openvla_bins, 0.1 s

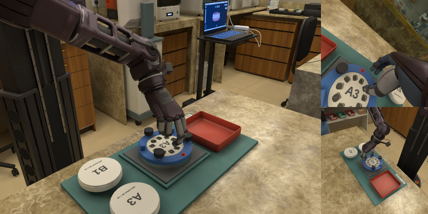R 24 69 604, 0 89 46, 62 37 -70, 34, tips 13 16 104, 20 62 105, 5 62 105, -8 34 56, -18 33 50. Base. Camera 427, 0 -89 -45

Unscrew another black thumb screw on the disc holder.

132 126 132 129 153 141 108 128 128 128 128 128 128 128 128 128 128 128 128 128 128 128 128 128 128
